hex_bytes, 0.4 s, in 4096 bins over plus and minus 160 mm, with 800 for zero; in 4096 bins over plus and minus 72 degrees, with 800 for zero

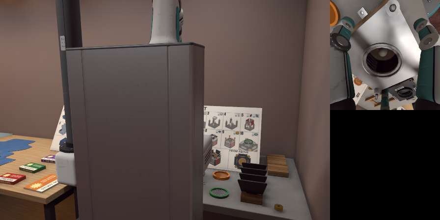R 42 338 995, 0 100 1, -94 0 35, 158, tips 0 -91 146, 84 -28 147, 52 71 148, -52 72 147, -85 -28 147. Base. Camera 1262, 0 17 99, 100 1 0

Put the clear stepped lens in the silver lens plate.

7F880079280080080000080080E800800800800800800800800800800800800800800800800
